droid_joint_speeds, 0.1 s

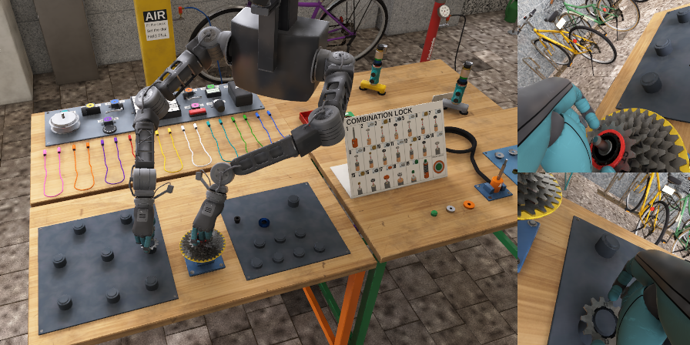R joints 60 28 -70 60 56 -44 14, 713 -174 28, 1 1 -100, 94 34 1, 32, tips 15 15 110, 15 79 110, 6 44 68, -10 41 60. L joints 88 13 -109 70 53 -52 78, 691 14 111, 7 -4 -100, -100 0 -7, 30, tips 14 -16 108, 16 -77 108, 6 -44 65, -10 -42 58. Torso joints 383. Base. Camera 1618 552 1303, -71 -27 -65, -37 93 2

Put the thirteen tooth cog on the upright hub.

[0.06, 0.05, 0.03, 0.12, 0.00, -0.12, 0.04, 0.82, 0.000, 0.000, 0.000, 0.000, 0.000, 0.000, 0.000, 0.000, 0.000, 0.000, 0.000, 0.000, 0.09, 0.07, 0.06, 0.12, 0.06, -0.09, -0.05, 0.66, 0.000, 0.000, 0.000, 0.003, 0.006, -0.010, 0.000, -0.006, 0.013, 0.000, 0.014, 0.021, 0.001, 0.000, 0.000, 0.00]
